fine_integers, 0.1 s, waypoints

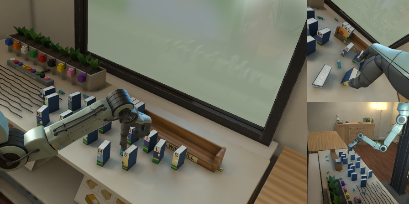R 574 -280 876, 1 0 -100, 100 -4 1, 52, tips 20 7 149, 19 105 150, 8 53 89, -14 48 79. Base. Camera -196 -729 1591, 77 38 -52, 51 -85 12
57401,-27972,87591,22621,21762,93,5247,1988,726,14885,1932,10485,15004,795,5280,8917,-1368,4829,7921,0,0,0

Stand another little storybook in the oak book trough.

56467,-28498,87286,22560,21845,-22,5198,1996,808,14884,1938,10533,15002,796,5270,8875,-1370,4829,7932,-1,0,0
